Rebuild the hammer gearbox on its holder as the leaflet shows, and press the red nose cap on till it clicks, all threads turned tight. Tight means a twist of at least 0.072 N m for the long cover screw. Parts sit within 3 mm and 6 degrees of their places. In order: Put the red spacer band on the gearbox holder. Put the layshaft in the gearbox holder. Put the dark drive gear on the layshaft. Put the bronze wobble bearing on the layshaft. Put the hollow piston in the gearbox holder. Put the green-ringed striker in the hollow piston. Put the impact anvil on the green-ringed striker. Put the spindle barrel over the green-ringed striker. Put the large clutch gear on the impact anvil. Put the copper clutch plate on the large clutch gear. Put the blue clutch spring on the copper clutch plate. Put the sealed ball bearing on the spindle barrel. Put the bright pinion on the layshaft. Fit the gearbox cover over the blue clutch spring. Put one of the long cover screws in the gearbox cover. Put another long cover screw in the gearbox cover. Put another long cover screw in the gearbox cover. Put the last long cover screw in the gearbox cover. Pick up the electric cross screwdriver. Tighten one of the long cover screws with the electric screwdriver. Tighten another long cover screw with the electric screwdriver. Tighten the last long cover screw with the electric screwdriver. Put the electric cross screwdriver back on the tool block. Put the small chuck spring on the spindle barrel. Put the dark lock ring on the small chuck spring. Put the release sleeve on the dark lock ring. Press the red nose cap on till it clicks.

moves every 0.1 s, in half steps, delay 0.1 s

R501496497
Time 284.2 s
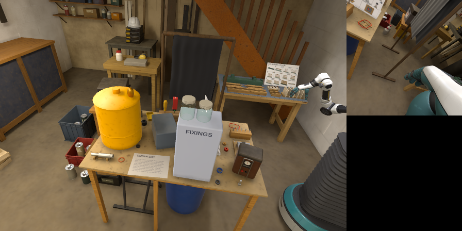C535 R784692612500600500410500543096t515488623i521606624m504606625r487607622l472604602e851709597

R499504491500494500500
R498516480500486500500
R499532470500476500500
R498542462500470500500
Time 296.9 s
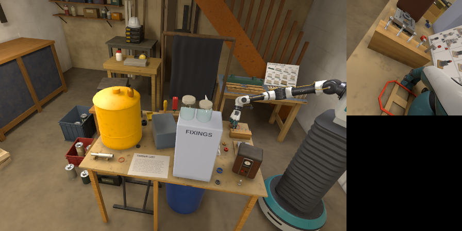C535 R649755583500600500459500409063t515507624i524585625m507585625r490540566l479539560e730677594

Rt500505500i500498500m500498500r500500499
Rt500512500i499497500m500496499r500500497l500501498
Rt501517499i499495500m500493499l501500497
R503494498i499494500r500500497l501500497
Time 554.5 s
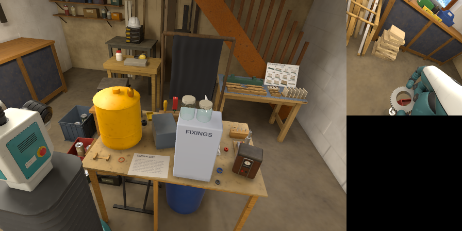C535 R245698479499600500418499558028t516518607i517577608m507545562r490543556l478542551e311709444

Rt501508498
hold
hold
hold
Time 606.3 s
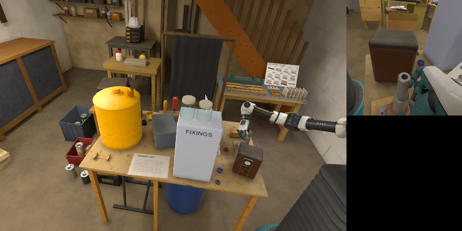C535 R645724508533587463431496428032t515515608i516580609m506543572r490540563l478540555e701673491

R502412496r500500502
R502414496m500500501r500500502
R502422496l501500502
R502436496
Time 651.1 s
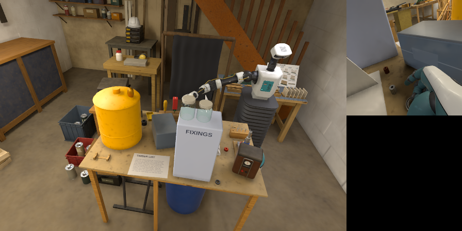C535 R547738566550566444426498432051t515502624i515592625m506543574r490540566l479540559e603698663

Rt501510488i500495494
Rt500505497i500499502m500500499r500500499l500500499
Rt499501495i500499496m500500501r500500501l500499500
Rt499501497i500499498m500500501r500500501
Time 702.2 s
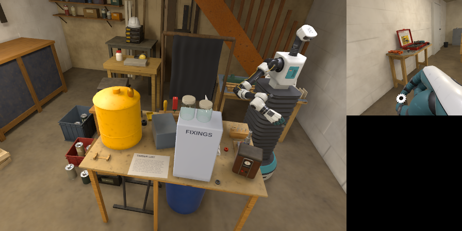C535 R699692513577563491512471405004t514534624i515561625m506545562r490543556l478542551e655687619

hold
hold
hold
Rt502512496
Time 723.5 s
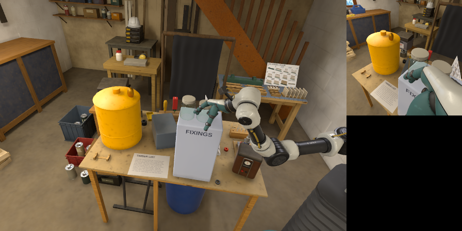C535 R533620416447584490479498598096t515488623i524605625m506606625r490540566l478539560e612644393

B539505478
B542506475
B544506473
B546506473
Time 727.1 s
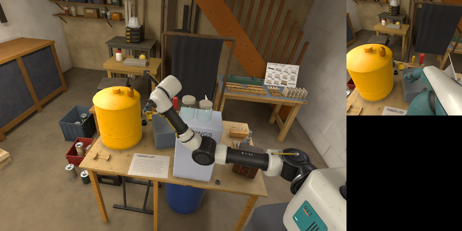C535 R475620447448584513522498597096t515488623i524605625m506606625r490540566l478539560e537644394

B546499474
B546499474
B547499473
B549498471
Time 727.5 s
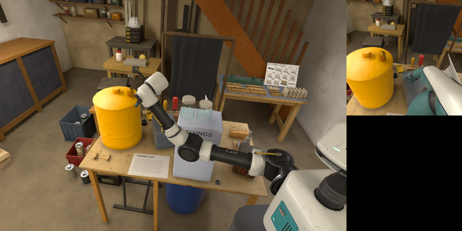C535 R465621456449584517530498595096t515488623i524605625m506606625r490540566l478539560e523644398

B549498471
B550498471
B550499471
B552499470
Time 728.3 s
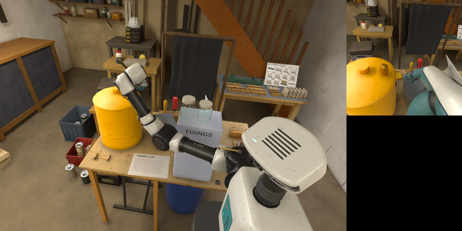C535 R447620480453584526546498589096t515488623i524605625m506606625r490540566l478539560e495644413

B551499470
B550499471
B549499472
B548498472
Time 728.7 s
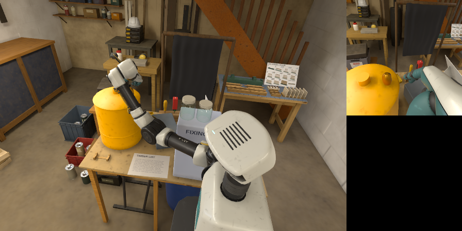C535 R440621494456584530554498584096t515488623i524605625m506606625r490540566l478539560e481644423

B548498472
B548499473
B546499474
B544499474
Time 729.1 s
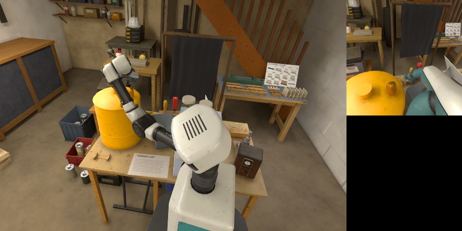C535 R435621507458584534561498579096t515488623i524605625m506606625r490540566l478539560e470644433

B543499475
B543499475
B541499476
B540499477
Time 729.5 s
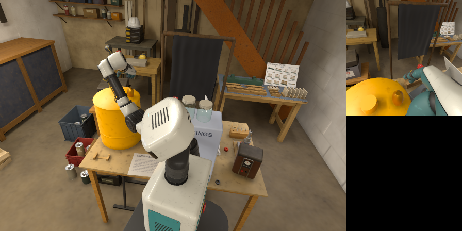C535 R430620519461584537567498575096t515488623i524605625m506606625r490540566l478539560e460644442

B538499478
B536499479
B534499480
B532499482
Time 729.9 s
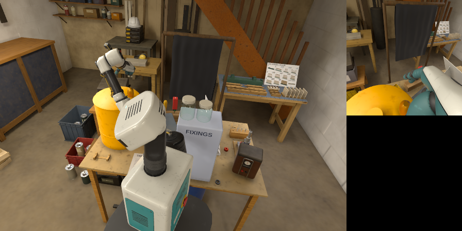C535 R427621530463584539571498570096t515488623i524605625m506606625r490540566l478539560e451644452

B531499482
B529500483
B526500485
B524500487
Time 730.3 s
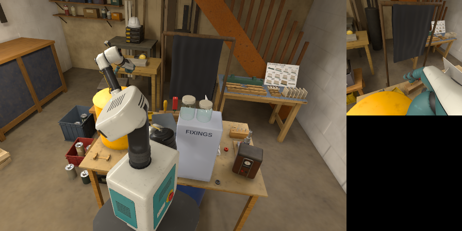C535 R426621539466584541575498566096t515488623i524605625m506606625r490540566l478539560e445644459

B522499488
B519499489
B517500490
B514500491
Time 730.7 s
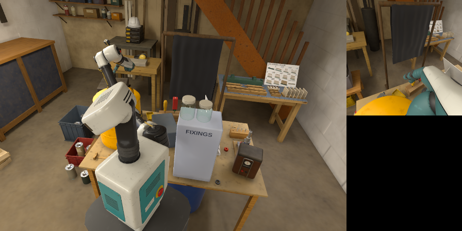C535 R424621546467584543577498563096t515488623i524605625m506606625r490540566l478539560e441644465

B512500493
B510500495
B508500495
B505500497
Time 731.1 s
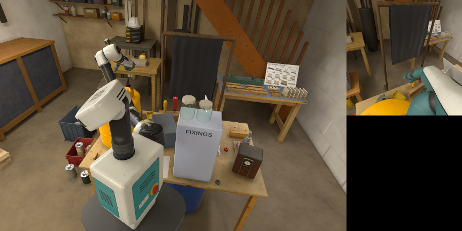C535 R424621549468584543579498561096t515488623i524605625m506606625r490540566l478539560e439644469

hold
hold
hold
B501500499
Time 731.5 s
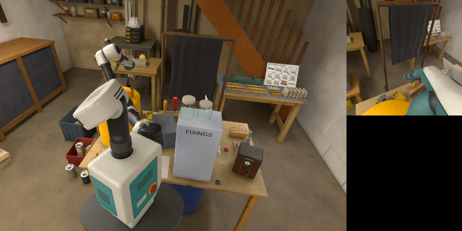C535 R424621550468584543579498561096t515488623i524605625m506606625r490540566l478539560e438644469

B506500496
B515501491
B525501485
B533501480
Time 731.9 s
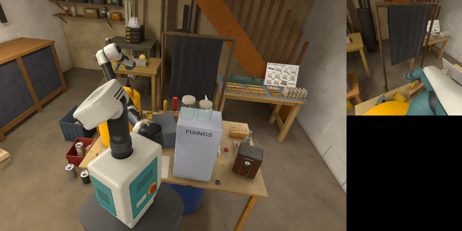C535 R425620552469584544580498560096t515488623i524605625m506606625r490540566l478539560e437644471

B538501477
B540501476
B540501476
B538501476
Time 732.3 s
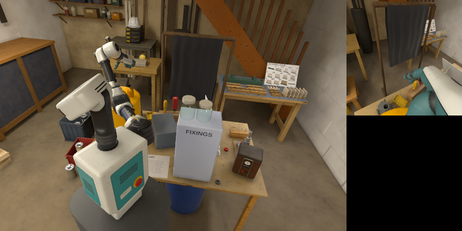C535 R423621562472584546584498555096t515488623i524605625m506606625r490540566l478539560e431644480

B533501479
B525500484
B517500489
B508500495
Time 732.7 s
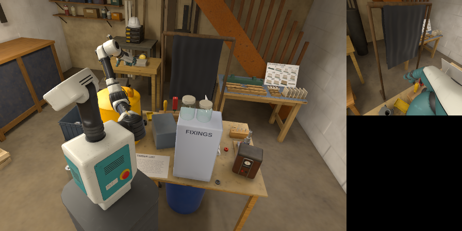C535 R423621572475584547587498549096t515488623i524605625m506606625r490540566l478539560e427645489

B506503496
B512508492
B522514485
B531518479
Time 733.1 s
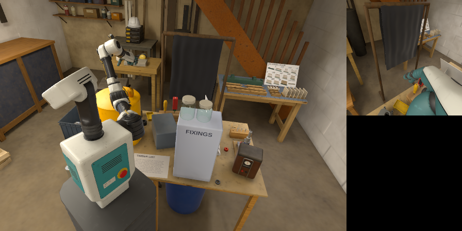C535 R426620573475584548588499547096t515488623i524605625m506606625r490540566l478539560e425645491

B537521475
B540523473
B539523474
B536521475
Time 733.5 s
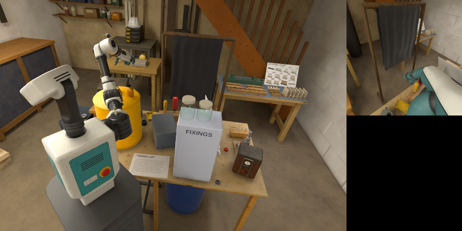C535 R419621577479584549591498541096t515488623i524605625m506606625r490540566l478539560e415644495

B529516480
B521512485
B512507491
B506506495
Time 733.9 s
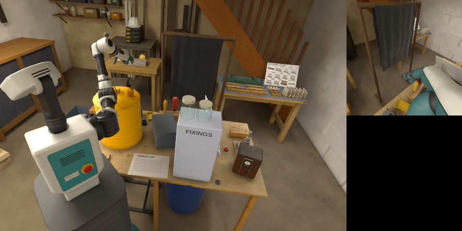C535 R417621580482584551593498536096t515488623i524605625m506606625r490540566l478539560e409645499

B510513490
B518525481
B527536473
B530540470
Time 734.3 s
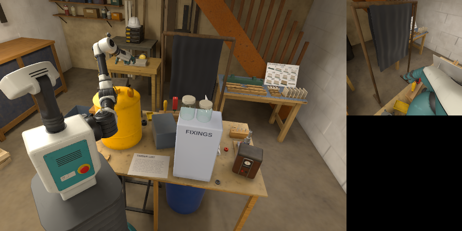C535 R420621579483584552595499532096t515488623i524605625m506606625r490540566l478539560e404644498

B529538471
B523530477
B513517487
B505508494
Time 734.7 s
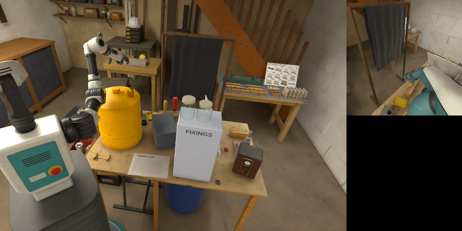C535 R409620576489584553597497525096t515488623i524605625m506606625r490540566l478539560e394644496

B507509492
B514519485
B523531477
B530540471
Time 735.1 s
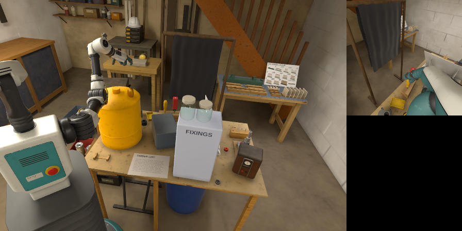C535 R417621575489584553598499521096t515488623i524605625m506606625r490540566l478539560e391644496

B535547466
B538550464
B538550463
B537548463
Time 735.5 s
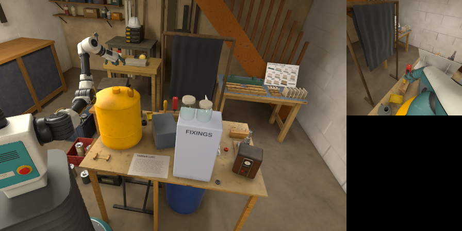C535 R404620571495584554599498512096t515488623i524605625m506606625r490540566l478539560e376644495

B533543467
B527536473
B521528479
B513517487
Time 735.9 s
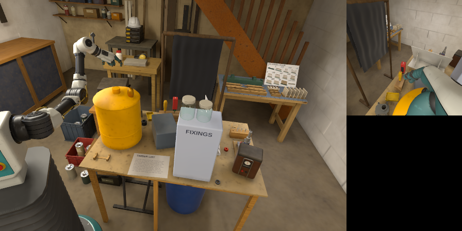C535 R400621569500584554600498502096t515488623i524605625m506606625r490540566l478539560e365644495

B505507495
hold
hold
hold
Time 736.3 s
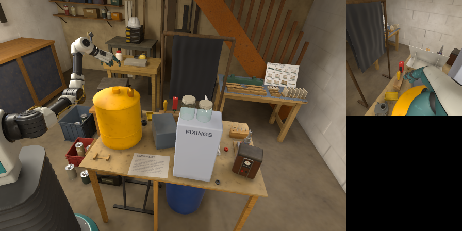C535 R399620568502584554600498500096t515488623i524605625m506606625r490540566l478539560e362645495

hold
hold
hold
hold
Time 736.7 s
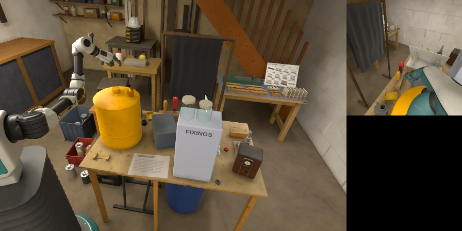C535 R399621568502584554600498500096t515488623i524605625m506606625r490540566l478539560e361644495

hold
R500496496
B503501498
B507504495
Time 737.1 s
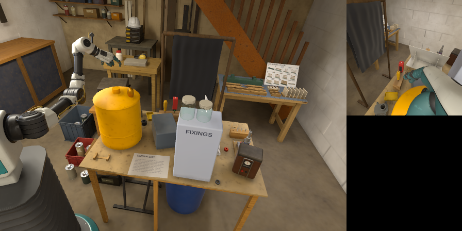C535 R400621568502584554600498500096t515488623i524605625m506606625r490540566l478539560e361644495

B512506492
B517508489
B522511486
B526513484
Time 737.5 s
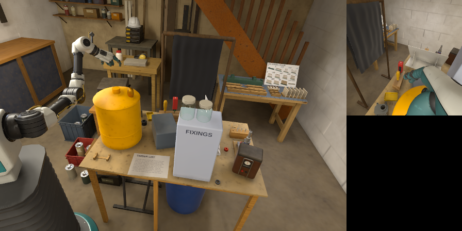C535 R399620569503584554600498498096t515488623i524605625m506606625r490540566l478539560e359644498

B529515481
B533516478
B538518475
B540519474
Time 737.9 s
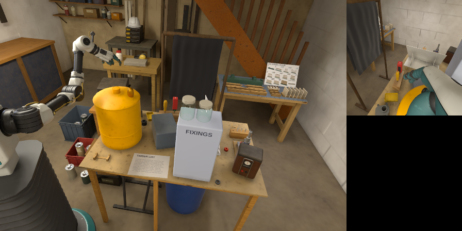C535 R399620574506584554600498492096t515488623i524605625m506606625r490540566l478539560e355644505

B542521472
B545522471
R498496497 B547522470
B548523469
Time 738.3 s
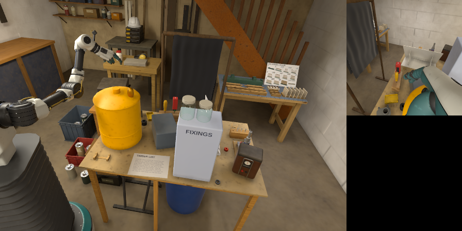C535 R399620581510584553599498484096t515488623i524605625m506606625r490540566l478539560e350644515

B549524468
B550524467
B549523468
B548523469
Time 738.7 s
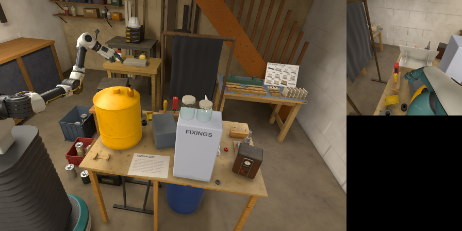C535 R400621588515584552597498474096t515488623i524605625m506606625r490540566l478539560e345644527

B547522469
B545521470
B543521472
B541520474
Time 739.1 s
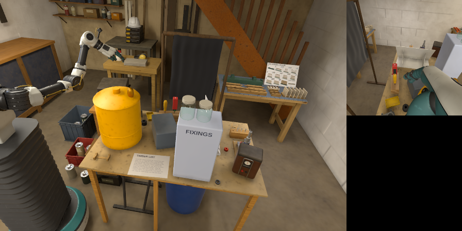C535 R402621595520584550594498465096t515488623i524605625m506606625r490540566l478539560e341644540

B538518476
B534517477
B530515480
B527513482
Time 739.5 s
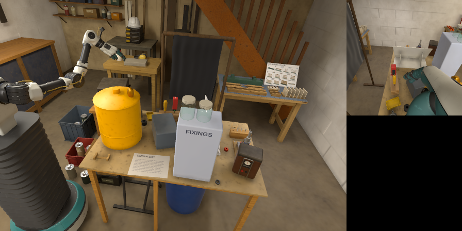C535 R404621601524584548591498459096t515488623i524605625m506606625r490540566l478539560e339644550

B522511485
B518509488
B513506492
B509504495
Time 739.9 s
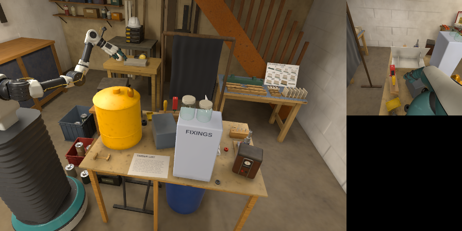C535 R405621604526584547589498454096t515488623i524605625m506606625r490540566l478539560e338644556

hold
hold
hold
hold
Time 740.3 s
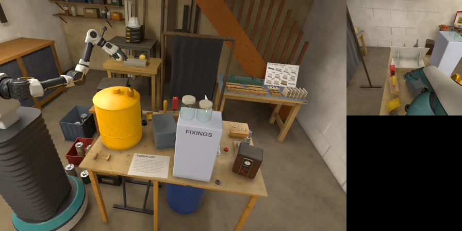C535 R406621605526584547589498454096t515488623i524605625m506606625r490540566l478539560e338645558

hold
hold
hold
hold
